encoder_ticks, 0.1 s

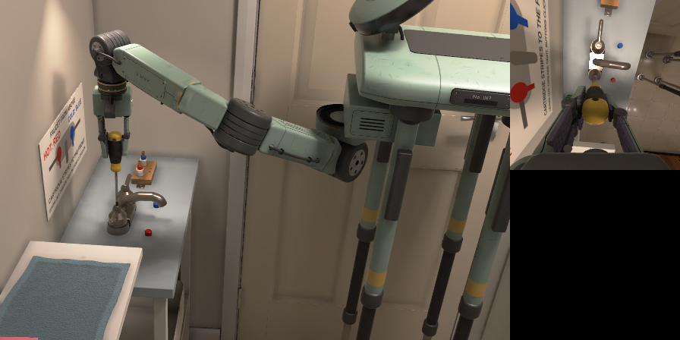R joints -54 116 82 82 65 101 -133, 757 83 236, 0 0 -100, -98 -20 0, 31. Torso joints 617. Camera 331 1394 954, 6 -87 -49, -99 -10 6
1430,3371,2983,2977,2785,3192,533,31,617

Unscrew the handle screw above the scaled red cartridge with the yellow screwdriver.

1431,3386,3000,2975,2770,3179,238,21,616
